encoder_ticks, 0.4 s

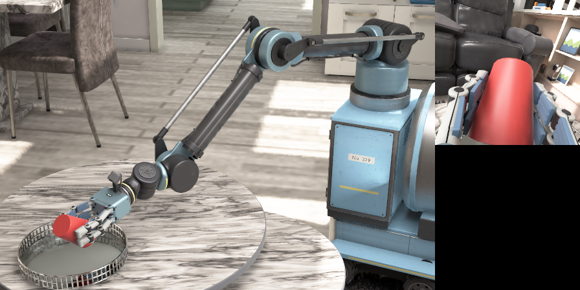R joints -63 83 130 61 17 117, 723 1060 584, 20 97 -12, 98 -20 0, 63. Camera -221 2156 1459, 41 -81 -42, -90 -44 -1
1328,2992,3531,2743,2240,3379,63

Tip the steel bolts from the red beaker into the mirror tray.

1325,2985,3489,2730,2239,3392,61
